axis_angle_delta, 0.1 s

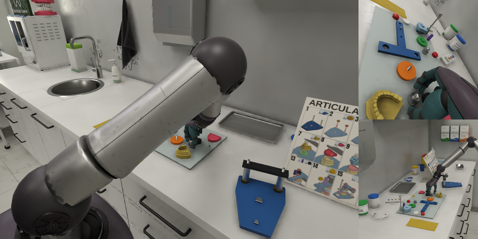R 610 115 33, 1 1 -100, 55 83 1, 39, tips 15 20 124, 23 74 126, 6 74 126, -10 40 66, -21 39 59. Base. Camera -3 -321 549, 68 56 -48, 63 -78 -1

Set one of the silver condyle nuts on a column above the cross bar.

position: 0.0 0.0 -0.8; rotation: -0.29 -0.93 -0.23 0.1; gripper: 3.1; thumb: 0.0 0.5 0.0; index: 0.0 -0.7 0.0; middle: 0.0 -0.7 0.0; ring: 0.0 0.0 0.0; little: 0.0 0.0 0.0
base: 0.0 0.0 0.0
